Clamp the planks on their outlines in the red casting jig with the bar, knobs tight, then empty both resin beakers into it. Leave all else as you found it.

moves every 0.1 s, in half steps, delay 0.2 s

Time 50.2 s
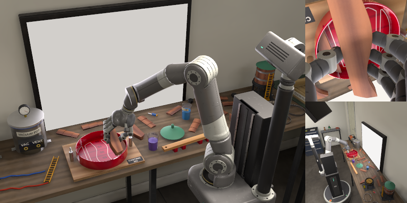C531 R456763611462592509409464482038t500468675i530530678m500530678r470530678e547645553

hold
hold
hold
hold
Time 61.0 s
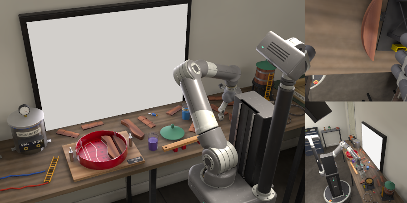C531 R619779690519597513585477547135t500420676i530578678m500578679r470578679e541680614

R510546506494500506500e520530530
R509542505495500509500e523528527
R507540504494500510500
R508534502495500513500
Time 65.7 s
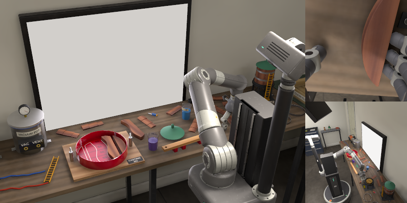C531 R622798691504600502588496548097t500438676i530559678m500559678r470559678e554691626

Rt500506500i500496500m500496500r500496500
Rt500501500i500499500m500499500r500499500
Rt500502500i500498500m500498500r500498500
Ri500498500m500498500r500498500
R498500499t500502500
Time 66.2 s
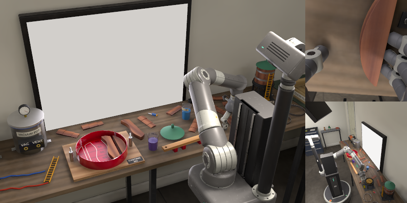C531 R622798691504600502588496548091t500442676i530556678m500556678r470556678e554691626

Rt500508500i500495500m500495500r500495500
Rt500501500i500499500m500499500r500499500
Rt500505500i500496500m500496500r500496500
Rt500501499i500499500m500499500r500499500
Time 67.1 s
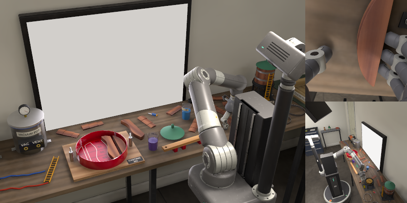C531 R622798691504600502588496548079t500448676i530551678m500551678r470551678e554691625

Rt500501500i500497500m500497500r500497500
Rt500503500i500498500m500498500r500498500
Ri500497500m500497500r500497500
Rt500503500i500499500m500499500r500499500
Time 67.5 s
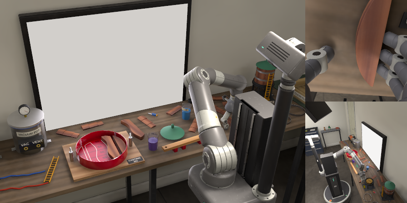C531 R622798691504600502588496548072t500452676i530548678m500548678r470547678e554691625

R498500499t500507499i500496500m500496500r500496500
Rt500501500i500499500m500499500r500499500
R500500500t500506500i500496500m500496500r500496500
Rt500501500i500497500m500497500r500497500
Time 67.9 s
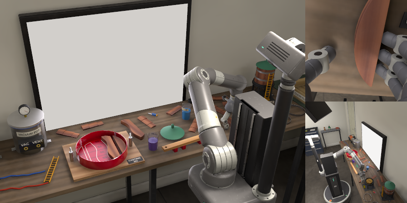C531 R621798691504600502588496548066t500456675i530546678m500545678r470545678e554691625

R500500500t500502500i500499500m500499500r500499500
Rt500506499i500496499m500496499r500496499
R498500499t500502500i500495500m500495500r500495500
hold
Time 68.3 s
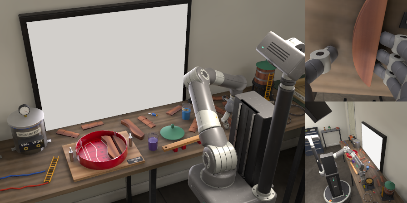C531 R621798691504600502588496548059t500459675i530543678m500542678r470542678e554691625

Rt500503500i500498500m500498500r500498500
Rt500502500i500497500m500497500r500498500
Ri500499500m500499500r500499500
Rt500506499i500496500m500496500r500496500
Rt500501500i500499500m500499500r500499500
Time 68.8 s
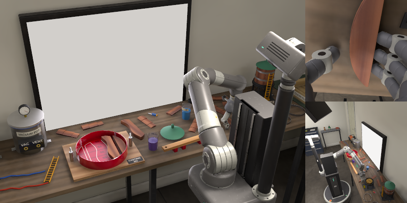C531 R621798691504600502588496548053t500462675i530538678m500538678r470538678e553691625

R498500499t500505500i500497500m500497500r500498500
Rt500501501i500497500m500497500r500497500
Rt500502500i500498500m500498500r500498500
Rt500507498i500495499m500496499r500495499
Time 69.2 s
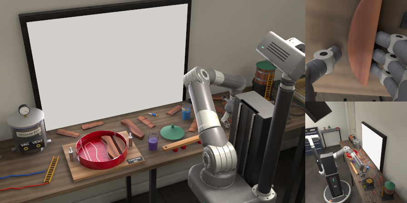C531 R621798691504600502588496548048t500465675i530536678m500536678r470536678e553691625

Rt500504500i500494500m500494500r500494500
Ri500490500m500490500r500491500
Rt500502502i500496501m500496501r500496501
Rt500498501i500496500m500496500r500496500
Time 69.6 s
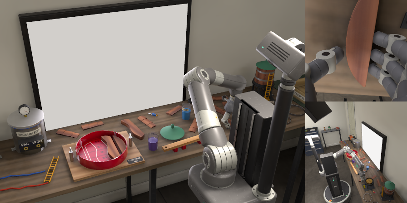C531 R621798691504600502588496548038t500469675i530531678m500531678r470531677e553691625

Rt500503500i500500499m500500499r500500499
Rt500508497i500497499m500497499r500497499
Rt500514496i500495499m500495499r500496499
Ri500494499m500494499r500495499
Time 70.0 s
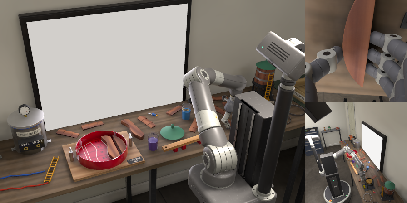C531 R621798691504600502588496548036t500469676i530528678m500528678r470528677e553691625

Rt500513496i500492498m500493498r500493498
Rm500492498
hold
hold
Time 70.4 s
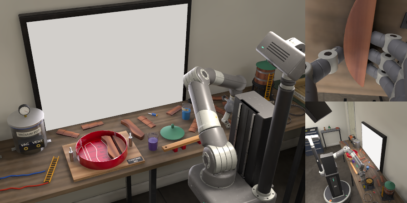C531 R621798691504600502587496548034t500471675i530528678m500528678r470527677e553691625

R498490499
R498480499
R496466495
R491452492
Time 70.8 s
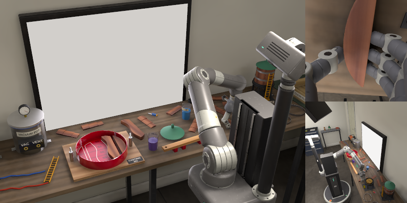C531 R621797691504600502588496548034t500471675i530528678m500528678r470527677e553690625

R480438491501500503500
R470428487
R458424480502500504500
R444422477505500507500
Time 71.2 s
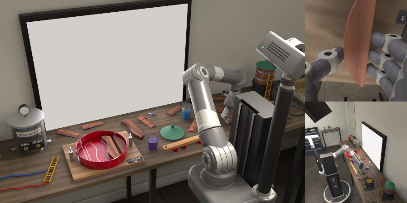C531 R618785689503600503588496548034t500471675i530528678m500528678r470527677e551682619

R434426474506500510500
R428430472506502510500e472448437
R424434475506502510500
R421438477506500510500
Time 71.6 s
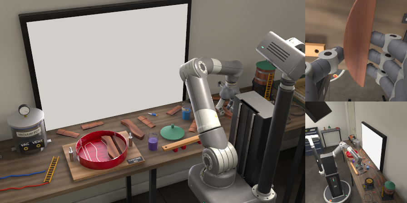C531 R603767683497600508588499548034t500471675i530528678m500528678r470527677e545669605

R417450480507500511500
R410464485507502511500
R404480491508502509500
R401490496509502508500
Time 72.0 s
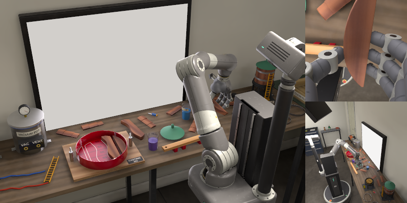C531 R587757679490599513588502547034t500471675i530528678m500528678r470527677e540660590

R396496495509502508500
R396500493509500508500e467490449
R398500489509500508500
R398500485508502507500
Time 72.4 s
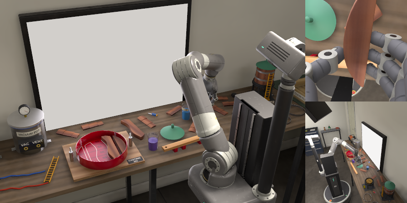C531 R562755678484596522589504546034t500471675i530528678m500528678r470527677e534656578

R399500479508502507500
R399502474508500507500
R400500472508500507500
R401498471508502507500
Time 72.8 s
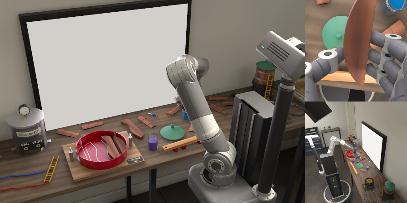C531 R539755674480594528589505545034t500471675i530528678m500528678r470527677e529654566

R402500466505500507500
R403502460500500507500e475506451
R407500458498500508500
R406500450496500507500
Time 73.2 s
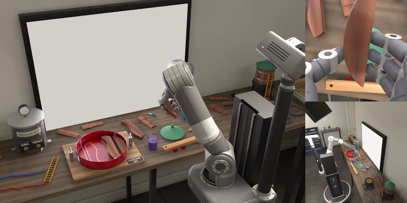C531 R520755668476592531589508545034t500471675i530528678m500528678r470527677e524655554

R412500449494500506500
R413500447493498508500
R413500447493498508500
R412500444493500508500
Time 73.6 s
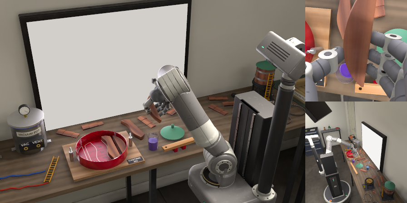C531 R499755657472592528589513545034t500471675i530528678m500528678r470527677e520656544

R410500443494500506500
R412498444496500507500
R412498444496500507500
R411500446497498505500
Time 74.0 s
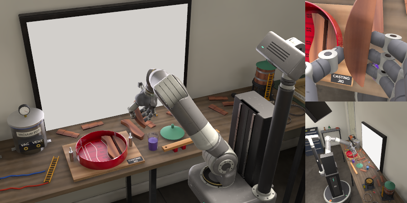C531 R480755645468591525588519544034t500471675i530528678m500528678r470527677e517659535

R409502450497500505500e473526463
R410504452497500505500
R406506455497500505500
R406506462500500504500
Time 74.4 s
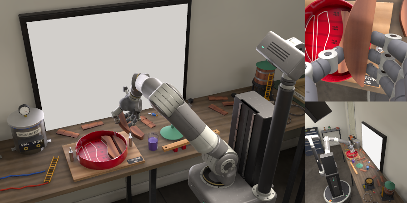C531 R460755633464591523587524543034t500471675i530528678m500528678r470527677e511664526

R411506467501500505500
R420506470501500505500
R441502478
R462502485501500503500
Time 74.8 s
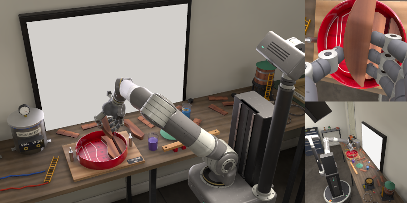C531 R439757625462590522586526543034t500471675i530528678m500528678r470527677e505671522

R481500493
hold
R502498501499500502500
R502500501
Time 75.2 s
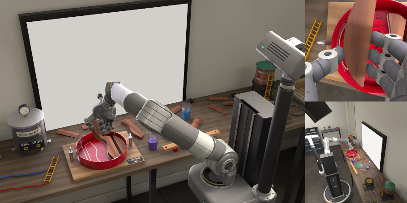C531 R432757622461589523586527543034t500471675i530528678m500528678r470527677e503673520

R500502500
R495508497499500495500
R491516495495500488500
R486528492492502482500
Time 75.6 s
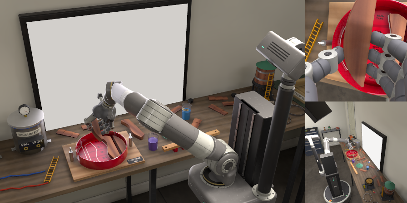C531 R432757622461589522586528542034t500471675i530528678m500528678r470527677e502674521

R482538487488502477500
R479546485485500470500
R478550487484500468500
R478554487485502470500t500513496r500494499
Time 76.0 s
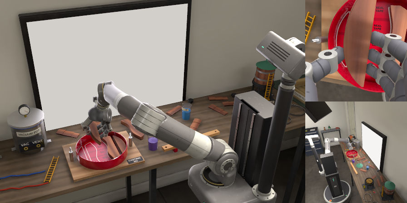C531 R429764620475595516590517540034t500471675i530528678m500528678r470527677e494682526

R480554486486500473500
R484554488488500477500
R488556493491500483500
R493554496495500493500
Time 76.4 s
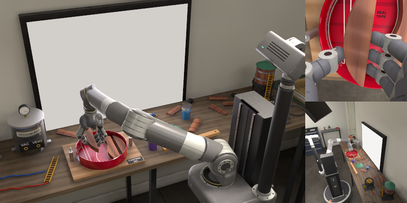C531 R425776617497600505592500539034t500471675i530528678m500528678r470527678e485695536

R498550496497500498500e485534505
R499542497
R500534500
R500522500
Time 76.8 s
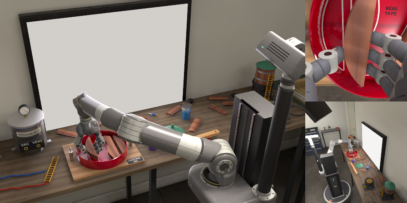C531 R424788616504600501592496538034t500471675i530528678m500528678r470527678e482702539

R500512500
hold
R500500500
hold
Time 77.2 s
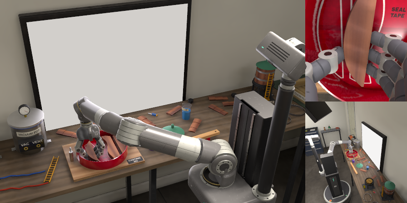C531 R423792616503600501592496539034t500471675i530528678m500528678r470527678e481704539

hold
Rt500507498i500496499m500496499r500497499
Rt500501500i500499500m500499500r500499500
Rt500498500i500502500m500502500r500502500
Rt500497500i500503500m500503500r500503500
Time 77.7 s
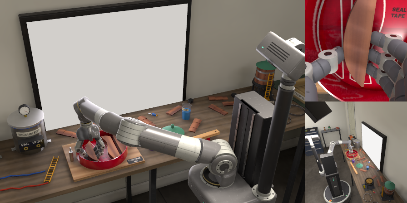C531 R423792616503600501592497539034t500470676i530528678m500528678r470528678e481704539

Rt500497500i500504500m500504500r500504500
Rt500497500
Rm500503500r500503500
Rt500498500i500502500
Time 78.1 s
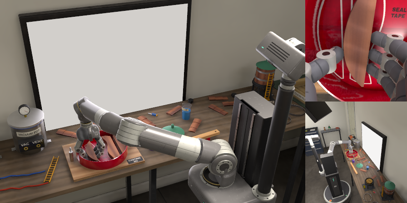C531 R423792616503600501592497539043t500466676i530532678m500532678r470532678e481704539

R502500501499500502500i500501500
R502498501498500508500r500501500
R504494500494500515500t500499500
R506490501490500522500
R507488504487500530500
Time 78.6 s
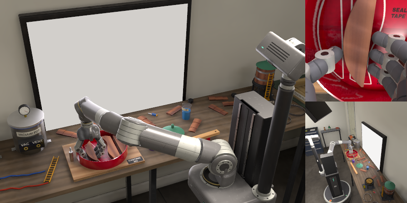C531 R424792616497600499592503539045t500465676i530533678m500533678r470533678e482701538

R507488504485498533500
R506488501485498533500
R503490502486500536500
R498492499484500535500
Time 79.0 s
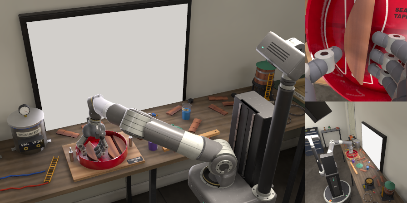C531 R424790616477597490589525538045t500465676i530533678m500533678r470533678e488690542

R495492497486500531500
R489494496489500526500
R486496492491500520500
R483496493493500512500
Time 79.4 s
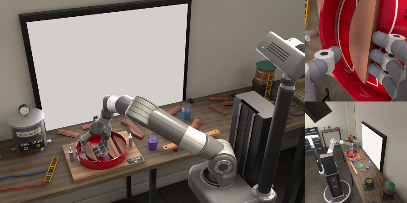C531 R423788615452585480578552534045t500465676i530533678m500533678r470533678e492684549

R481498493
R480500491499500502500
R483500490
R485500494
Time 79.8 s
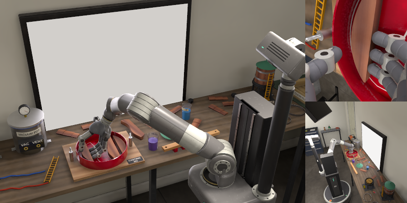C531 R418787613447582477575557532045t500465676i530533678m500533678r470533678e492684550

R489500496e492508491
hold
R498500499
hold
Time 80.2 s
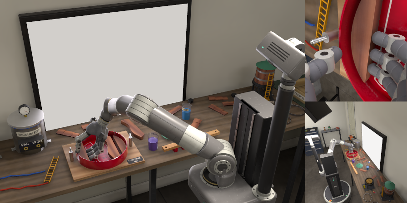C531 R416787612447582477575558532045t500465676i530533678m500533678r470533678e491685549

hold
hold
R504492500
R506484501501500498500
R508464502504500493500
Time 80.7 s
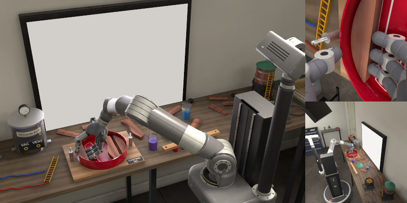C531 R416787612447582477575558532045t500465676i530533678m500533678r470533678e491685549

R507446504507500488500
R507426504508498482500
R507418504511498476500
R509424505516494480500
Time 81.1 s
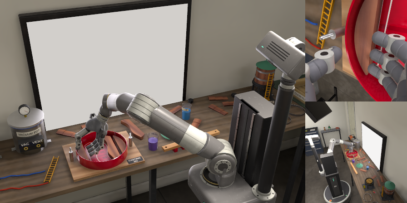C531 R418778613453586480579551534045t500465676i530533678m500533678r470533678e494680545

R512436507518486485500t500496500i500505500m500504500r500504500
R518456513518478492500t500488500i500512500m500512500r500512500
R523474516520474498500i500512500m500512500
R526484515521472500500r500509500
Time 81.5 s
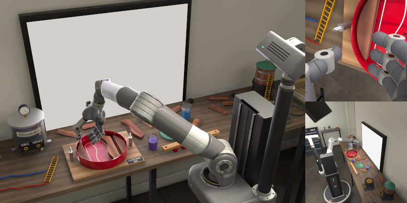C531 R420762615465593488581536545048t500463676i530535678m500535678r470535678e497676542

R528486516520470502500
R527488518520470502500e520480493
R527490518520470502500e520482493
R526492515521470500500
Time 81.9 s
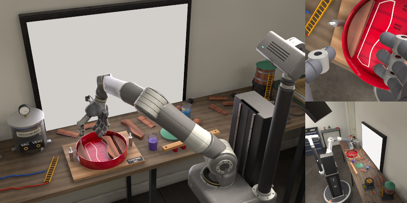C531 R427759619467594496567527570069t500453676i530545678m500545678r470545678e502671540

R528496516521470500500
R528498516521470500500
R528500516522470499500
R528500516522470499500
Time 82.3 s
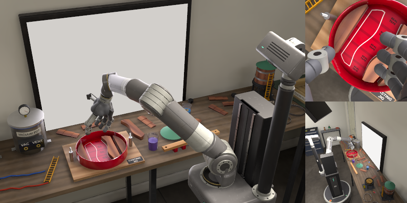C531 R433758623466594503548515586069t500453676i530545678m500545678r470545678e507666540

R527500518520470498500
R527498518521470496500
R527500518521472496500
R528500516521472496500
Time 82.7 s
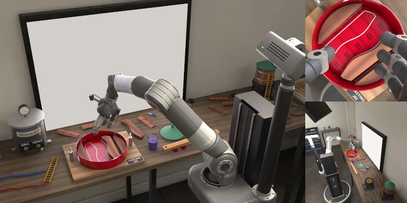C531 R438758626466594509529501596069t500453676i530545678m500545678r470545678e512662540

R528500516521470496500
R528500516519470495500
R527500518519470495500
R528500519521470496500
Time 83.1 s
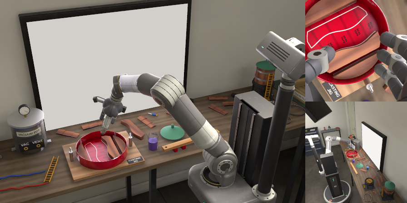C531 R445758631466592517503483599069t500453676i530545678m500545678r470545678e518658541

R529500517519472495500
R528498516520472493500
R527500518520470493500
R528500519517470491500
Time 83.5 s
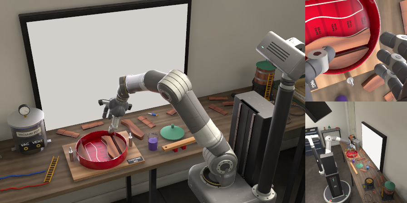C531 R451758634465591522483471594069t500453676i530545678m500545678r470545678e524654543

R528500519515470490500
R528500519515468490500
R528500519513468489500
R530498520513468489500
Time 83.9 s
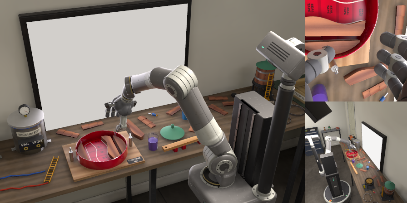C531 R457758639465590526456460581069t500453676i530545678m500545678r470545678e529651546

R528500519513468489500
R530500520513468489500
R530500520513468489500
R528500519513468489500
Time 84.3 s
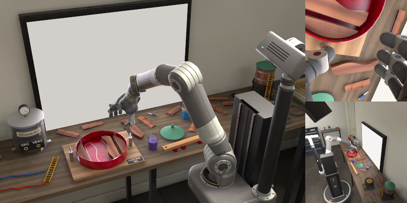C531 R464758643466590527435457562069t500453676i530545678m500545678r470545678e534649550

R528500519511468488500
R528500519511468488500
R527498521513468489500
R528498519513468489500
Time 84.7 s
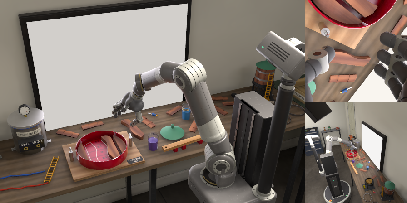C531 R470758647467591527420458543069t500453676i530545678m500545678r470545678e537648554

R530502520513470489500
R530508520511470488500
R530514520511468488500
R528524519513468489500
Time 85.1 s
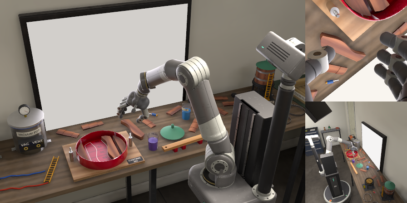C531 R476758651468591528409462518069t500453676i530545678m500545678r470545678e540648556

R528534519514468487500
R528542519512468486500
R527546521511468488500
R527544518510472490500
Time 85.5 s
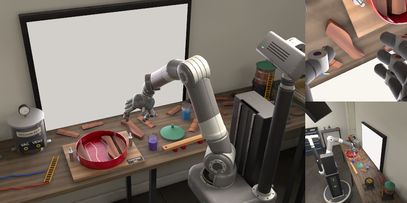C531 R482764655469591529405471491069t500453676i530545678m500545678r470545678e540649561

R526538515510476490500
R519528511508480493500
R511520509505486496500
R507510504504494498500
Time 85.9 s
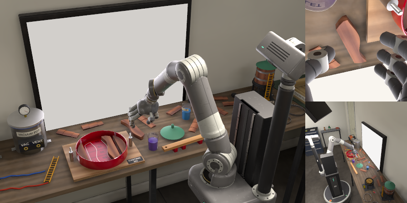C531 R488774659470591530408481467069t500453676i530545678m500545678r470545678e539650567

hold
R499498497500500500500
hold
hold
